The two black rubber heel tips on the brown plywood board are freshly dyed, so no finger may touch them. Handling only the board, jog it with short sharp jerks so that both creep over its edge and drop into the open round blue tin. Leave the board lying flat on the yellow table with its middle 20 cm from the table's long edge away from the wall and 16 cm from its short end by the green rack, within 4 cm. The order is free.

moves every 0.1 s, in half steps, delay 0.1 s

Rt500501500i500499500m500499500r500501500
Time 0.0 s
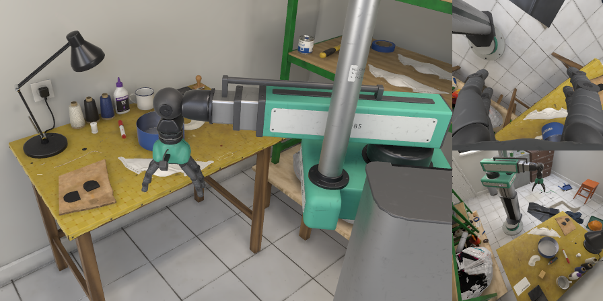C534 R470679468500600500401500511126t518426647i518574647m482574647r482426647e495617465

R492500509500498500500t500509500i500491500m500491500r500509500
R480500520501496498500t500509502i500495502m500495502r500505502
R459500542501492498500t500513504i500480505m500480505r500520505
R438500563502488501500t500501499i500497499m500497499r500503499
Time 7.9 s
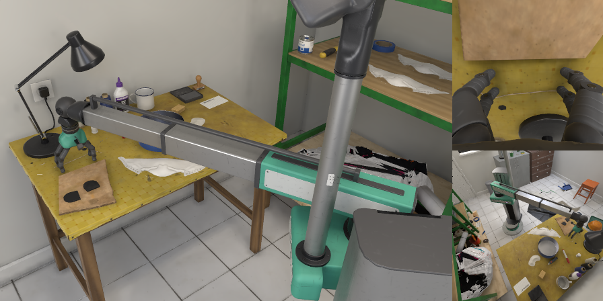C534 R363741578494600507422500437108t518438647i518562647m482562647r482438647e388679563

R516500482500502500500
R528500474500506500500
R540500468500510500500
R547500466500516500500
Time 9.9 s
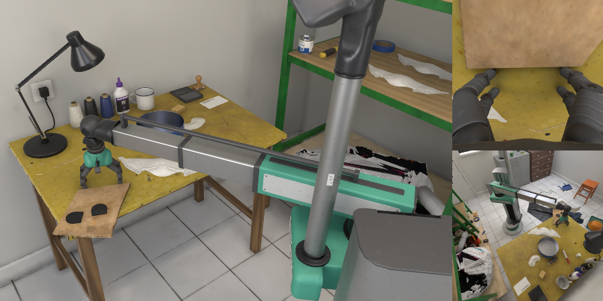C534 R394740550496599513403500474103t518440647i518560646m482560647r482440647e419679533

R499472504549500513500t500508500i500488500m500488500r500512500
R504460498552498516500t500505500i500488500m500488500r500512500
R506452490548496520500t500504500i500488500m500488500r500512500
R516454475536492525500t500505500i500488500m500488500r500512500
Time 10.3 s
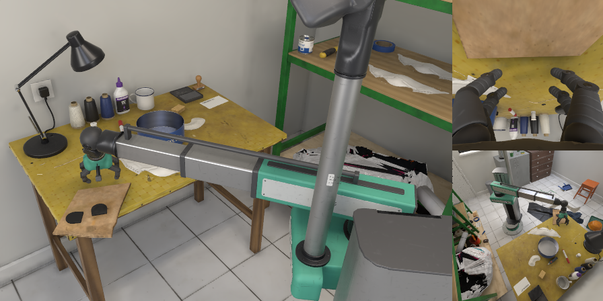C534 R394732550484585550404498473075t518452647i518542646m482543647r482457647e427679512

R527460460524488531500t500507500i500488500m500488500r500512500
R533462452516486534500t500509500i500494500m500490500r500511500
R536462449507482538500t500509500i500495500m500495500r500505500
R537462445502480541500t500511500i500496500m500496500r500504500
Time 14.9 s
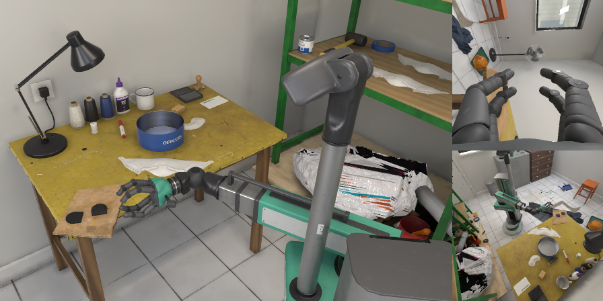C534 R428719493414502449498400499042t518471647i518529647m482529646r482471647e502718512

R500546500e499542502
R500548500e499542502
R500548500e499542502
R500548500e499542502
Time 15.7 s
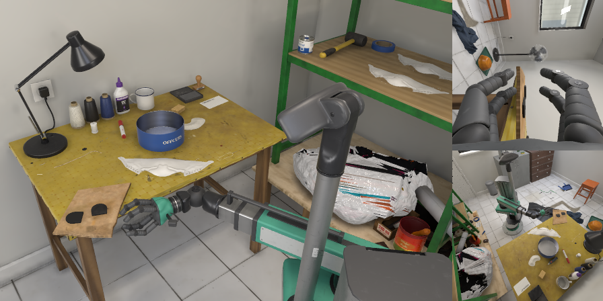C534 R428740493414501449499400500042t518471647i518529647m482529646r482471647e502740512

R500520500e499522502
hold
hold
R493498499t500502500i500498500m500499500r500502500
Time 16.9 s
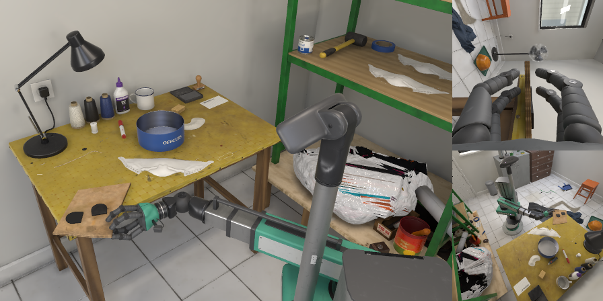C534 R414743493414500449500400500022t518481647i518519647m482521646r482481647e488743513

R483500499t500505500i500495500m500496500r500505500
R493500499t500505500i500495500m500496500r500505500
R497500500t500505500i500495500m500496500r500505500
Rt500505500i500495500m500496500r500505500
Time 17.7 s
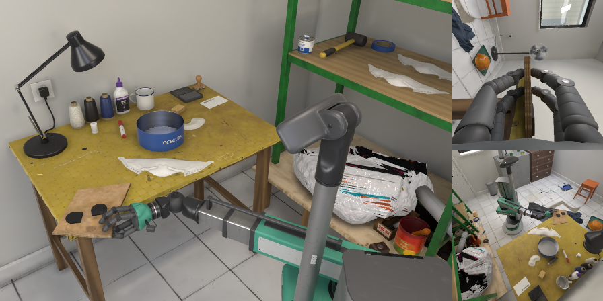C534 R410743493414500449500400500007t518489647i518512647m482513646r482489647e485743513

Rm500494500
Rt500510496i500484493m500486494r500517493
Rt500520490i500471484m500473484r500531484
Rt500527484i500462475m500463473r500540473
Rm500464474r500538474
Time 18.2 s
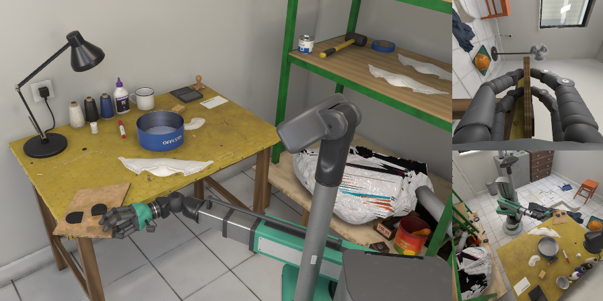C534 R410743493414500449500400500003t518491645i518509646m482509646r482491646e485743513

Rt500525485i500464476m500464475
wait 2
R500492500e500494500
R500480500e500480500
R500466500e500466500
R500454500502500501500e500460500
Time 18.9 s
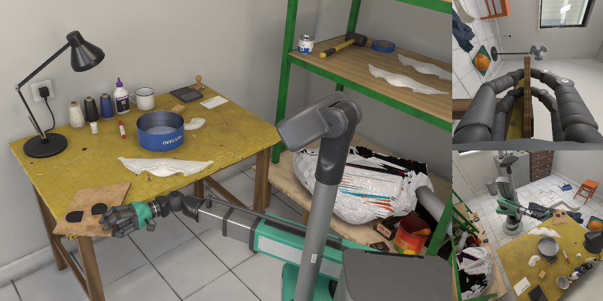C534 R410741493414500449499400500002t518491645i518510646m482509646r482490646e485741513

R500444500e500456500
R500442500t500524486m500468478r500540473e500456500
R500446500m500470480e500458500
R500450500504500498500e500458500
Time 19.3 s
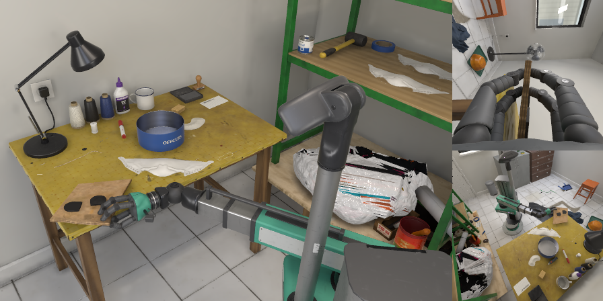C534 R410731493414498449501400501003t519491645i518510646m482506644r482488647e485732513

R500454500m500471482r500542472e500458500
R501454498e500458500
R501452498e500458500
R500450500504500498500e500458500
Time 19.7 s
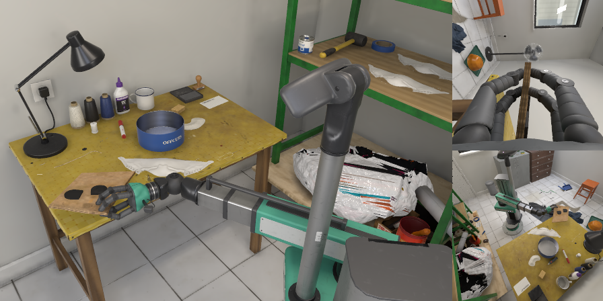C534 R410721493414498449501400501003t519491645i518510646m482506644r482488647e485722513

R500452500e499458502
R500460500e500458500
R500472500i500463475m500472483r500542471e500466500
hold
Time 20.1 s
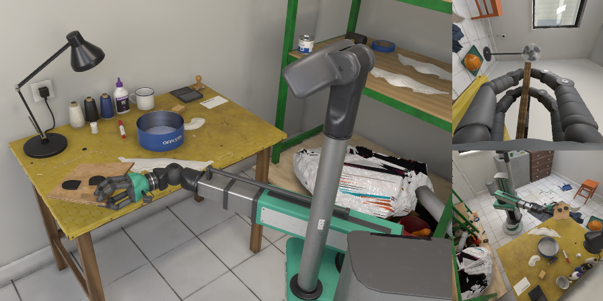C534 R410711493414499449501400501003t519491645i518510646m482506644r482488647e485712513

hold
hold
hold
Rm500472484r500543470
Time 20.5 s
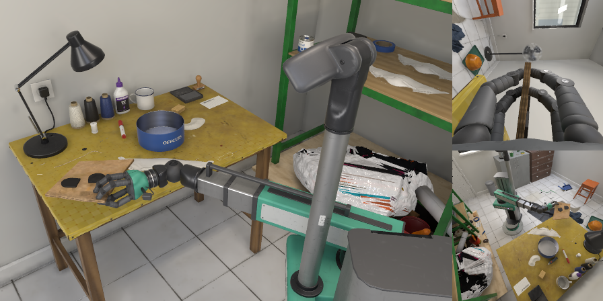C534 R410710493414500449500400500003t519491645i518510646m482506644r482488647e485710513

R500498500
R500490500e500490500
R500478500e500478500
R503470500e500470500
R500474500m500473485r500543469e500474500
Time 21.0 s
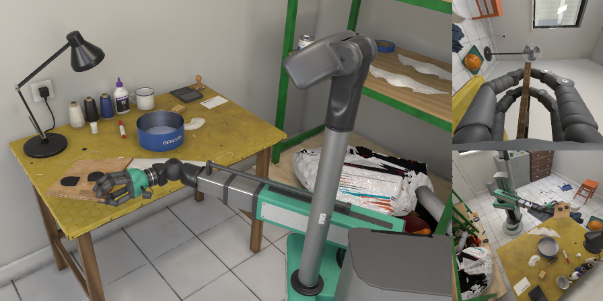C534 R410707493414500449500400500003t519491645i518510646m482506644r482488647e485707513

R500486500
hold
hold
R508500509
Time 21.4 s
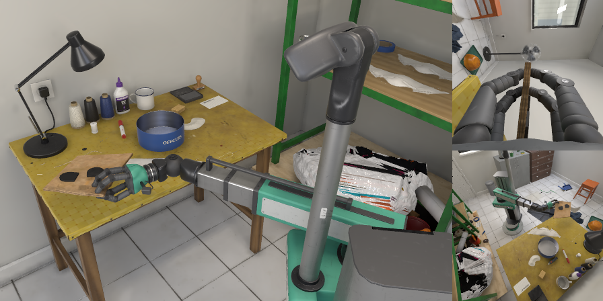C534 R410704493414500449500400500003t519491645i518510646m482506644r482488647e485704513

R516502521503500500500
R527504539
R537504555506502500500
R548504573506502500500
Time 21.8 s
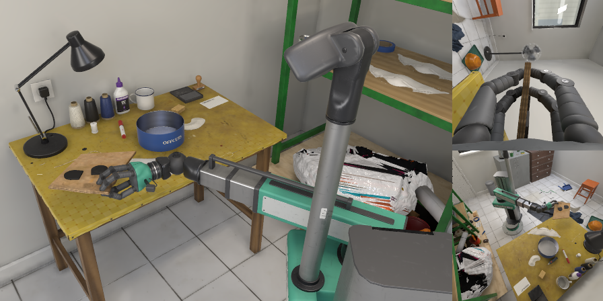C534 R415704499414501449499400499003t519491645i518510646m482506645r482488647e491704520

R558506583m500474486r500543468
R561506592504502498500
R561506592504502498500
R561506589504500498500
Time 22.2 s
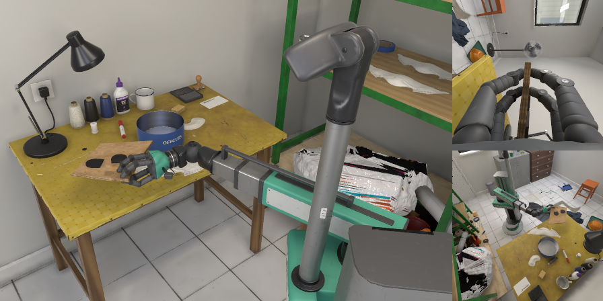C534 R426706516413503450498400498003t519491645i518510646m482507645r482488647e499704532

R563506590506500500500
R561506592507502498500
R561506592i500462474r500544467
R561506592504502498500
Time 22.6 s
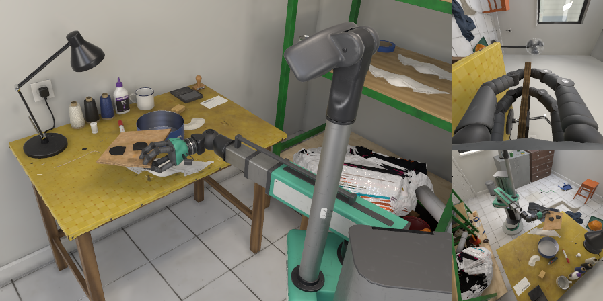C534 R440707536413506451497400495003t519491645i518510646m482507645r482488647e511704549

R560508590
R560508590506502500500
R561508592m501475487r500544466
R563506590504500498500
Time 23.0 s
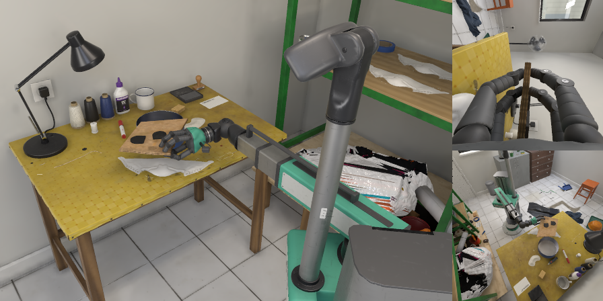C534 R453709557413508452495400493003t519491645i518510646m482507645r482488647e522704566

R561506589504500498500
R560506590506502500500
R560506590506502500500
R561506589504502498500
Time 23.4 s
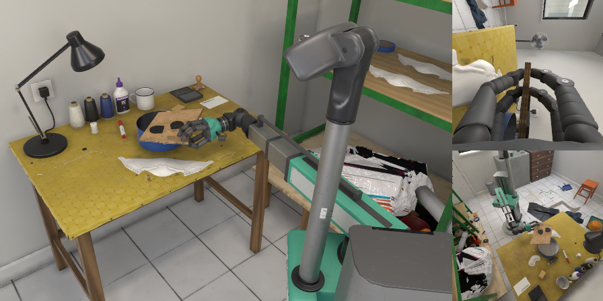C534 R467710577412510453494401491003t519491645i518510646m482507645r482488647e533704584

R560506587504502498500
R551504575
R542504562504500498500
R529504543
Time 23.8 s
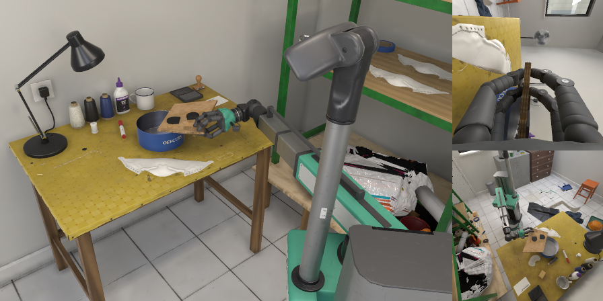C534 R482712598412512454492401489003t519491645i518510646m482507645r482489647e546704604

R516502527t499523487i501462474m501475488r501544465
R508500512
hold
hold
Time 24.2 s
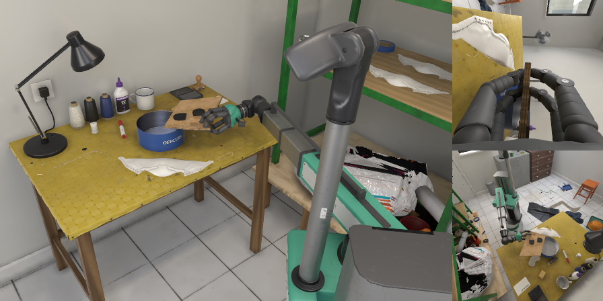C534 R485712603412513454491401489003t518491645i518510646m482507645r482489647e548704608

hold
hold
R500492497500500503500
R501486496498500506500
R501484496498500506500
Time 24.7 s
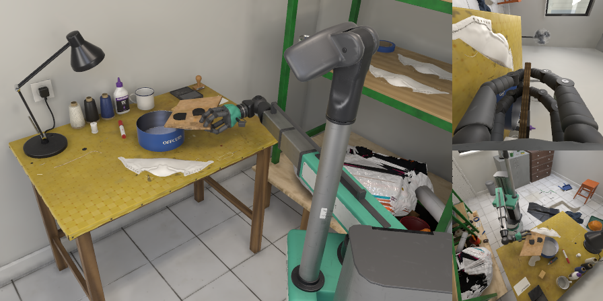C534 R485711603412511454492401490003t518491645i518510646m482507645r482489647e548704608

R490486499498500506500i501462474m501476488r501545464
R430490508
R388496515
R476500503
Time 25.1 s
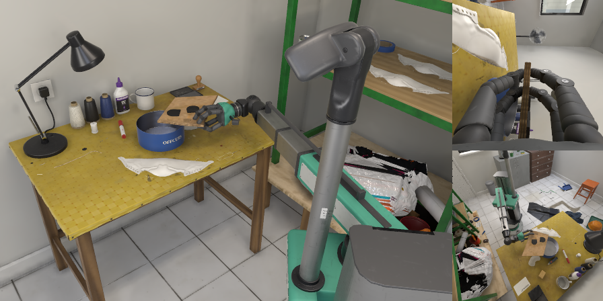C534 R475709604412508454496400492003t518491645i518510646m482507646r482489647e542704609

R594498488t500523487i501462474m501475487
R595496487
R522500495
R433502508
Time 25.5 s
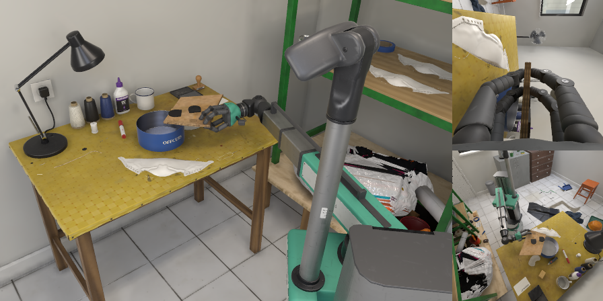C534 R485708602412508454495400492003t518491645i518510646m482508646r482489647e547704608

R388502515
R476502503
R594498488
R595498487i501462473m501473485
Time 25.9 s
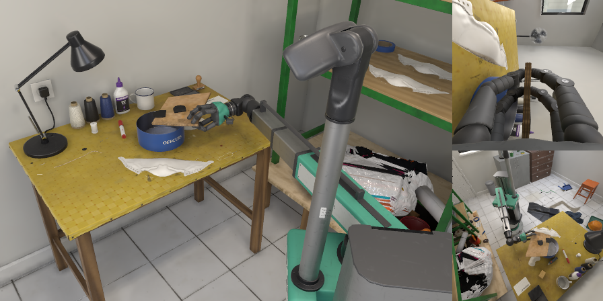C534 R477709604412508453495400492003t518492645i518510646m482508646r482489647e537704610

R520500496
R433500508
R389500513
R479502503
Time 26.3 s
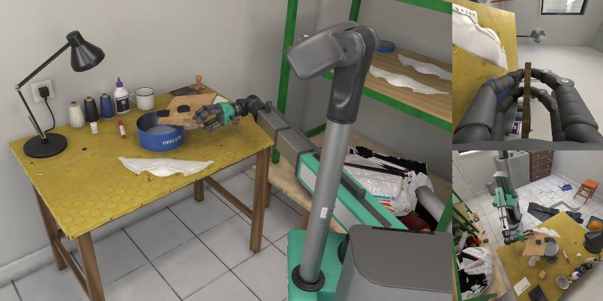C534 R475708604412508454495400492002t518492645i518510646m482508646r482489646e542703608

R596500489
R595498487
R520500496
R431500510
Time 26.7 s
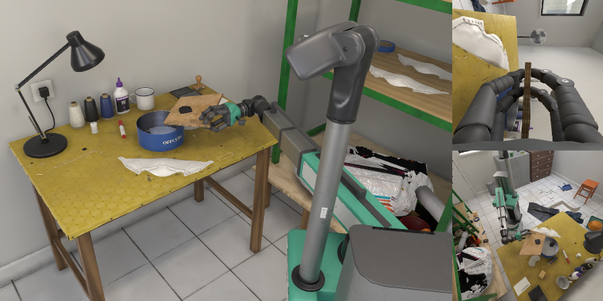C534 R484708602412508454495400492002t518492645i518510646m482508646r482489646e547703608

R388500515
R479502503
R595500487
R597498485
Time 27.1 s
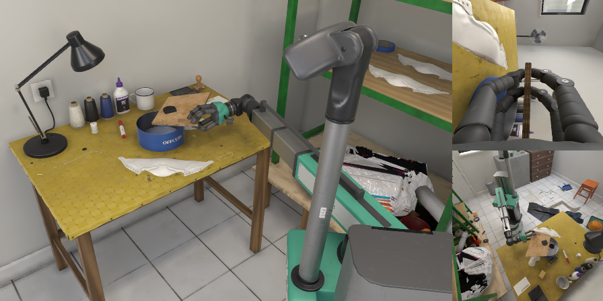C534 R477709604412508453495400492003t518492645i518510646m482508646r482490646e537704610

hold
hold
hold
hold
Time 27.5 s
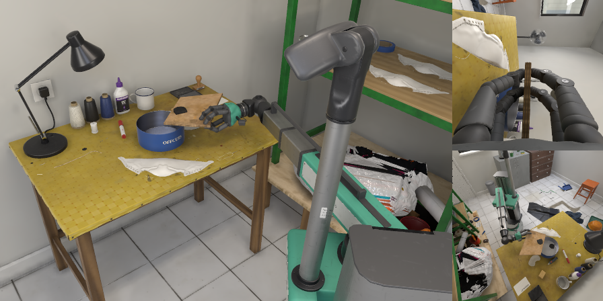C534 R485709602412508454495400492002t518492645i518510646m482508646r482490646e548703608

hold
hold
R504500501
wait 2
Rt500522488i501461473r500544464
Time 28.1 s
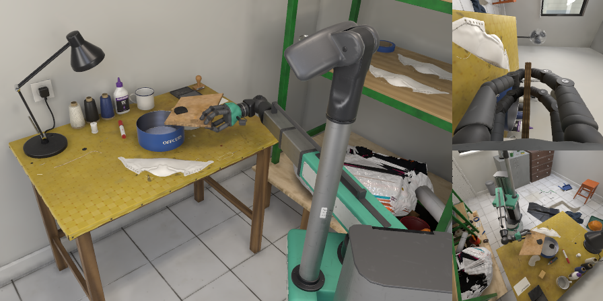C534 R485709603412508454495400492002t518492645i518510646m482508646r482490646e548703608

hold
R500498497500502503500
R497494495499502504500
R496490492496500505500
R496492492
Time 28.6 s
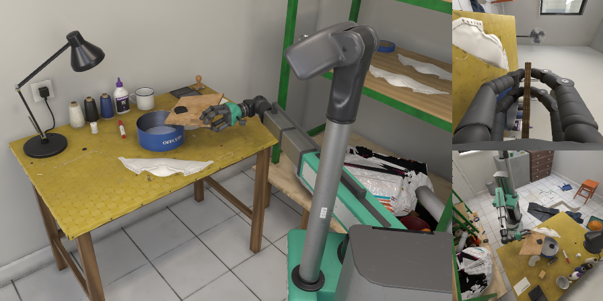C534 R485708602411507454496400493002t518492645i518510646m482508646r482490646e548703607

R459494499497500503500
R393496511
R423500510
R549500495
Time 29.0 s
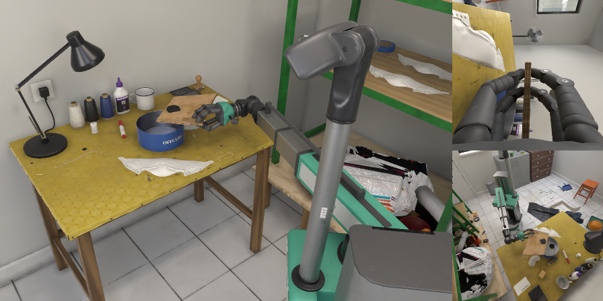C534 R473706602411504454497400496003t518491645i518510646m482508646r482490646e538703607

R607498486
R562500489
R475502502
R396500514
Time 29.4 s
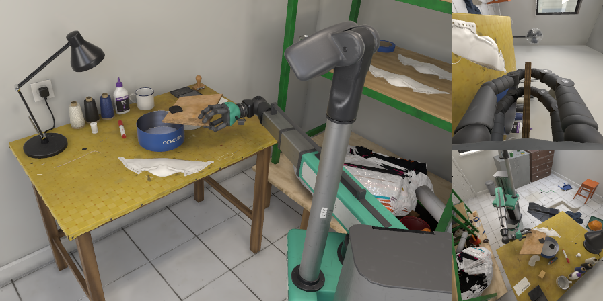C534 R484706601411504454497400496003t518492645i518510646m482508646r482490646e547703606

R423502510
R546502495
R607498486
R562500489
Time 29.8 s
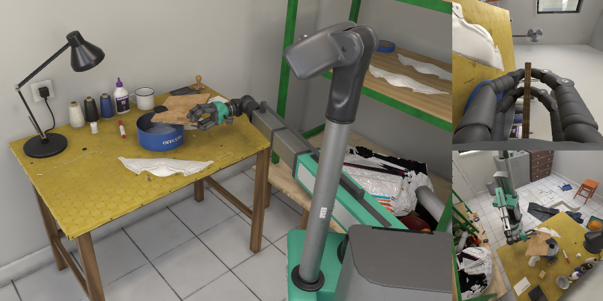C534 R477706602411505454497400496002t518492645i518510646m482508646r482490646e541703607

R475502502
R396500514
R424500512i501461472m501473486
R549500495
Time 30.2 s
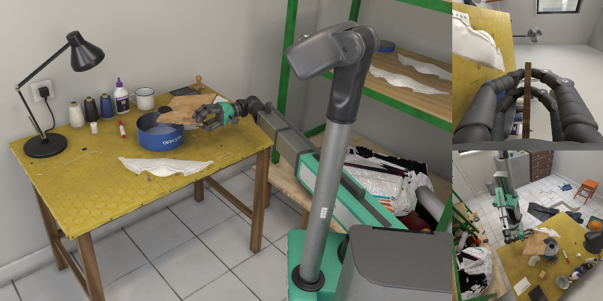C534 R473706602411504454497400496003t518492645i518510646m482508646r482490646e538703607

R607498486
R560500488
hold
hold
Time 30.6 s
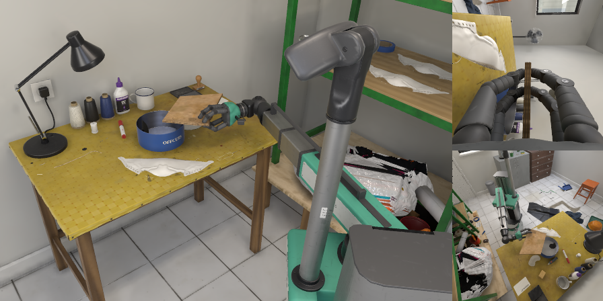C534 R484706601411504454497400496002t518492645i518510646m482508646r482490646e547703606

hold
R519500503
R540500505503502503500
R570498510503506503500
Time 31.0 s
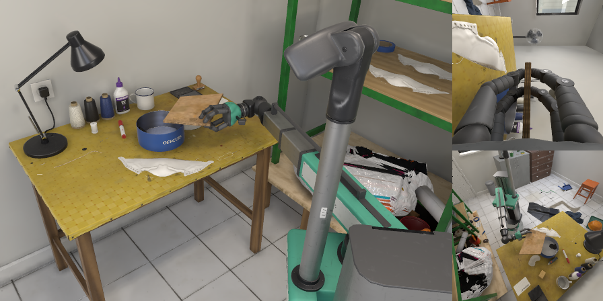C534 R486706601411504454497400496002t518492645i518510646m482508646r482490646e549703606

R593498514502510504500
R608496515502512504500
R610496515500512503500
R615494516502510501500
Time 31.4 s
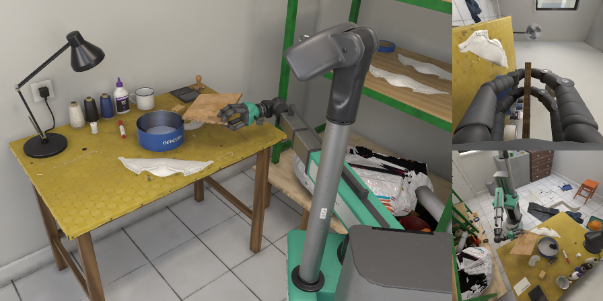C534 R508706605408502461499400496002t518492645i518510646m482508646r482490646e573704604

R616494518503510503500
R615494516502512504500
R615496516502512504500t499521489i501461471m501473485
R612498517502512504500
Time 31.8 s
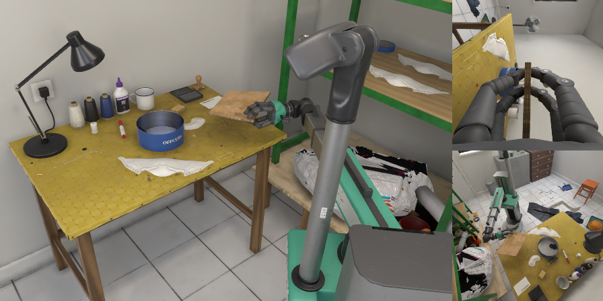C534 R531704608405501469500400496002t518492645i518510646m482508646r482490646e592704603

R603498514500510503500
R576496509502508501500
R549496507
R523498504
